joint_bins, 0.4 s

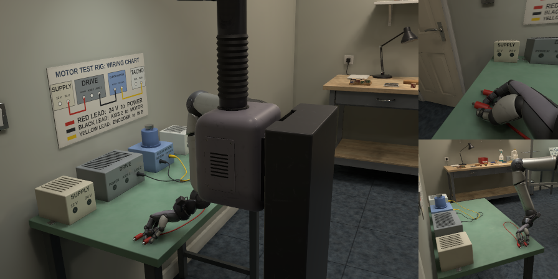R joints 95 34 9 117 -53 59 33, 381 -89 11, 10 76 -64, 99 -14 0, 3, tips 13 29 105, 13 53 105, 5 37 62, -9 34 55. Torso joints 845. Base. Camera -299 756 660, 45 -84 -30, -88 -47 -3

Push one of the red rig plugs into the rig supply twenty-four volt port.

128 128 128 128 128 128 128 0 128 130 128 128 126 127 128 128 124 128 128 124 128 128 128 128
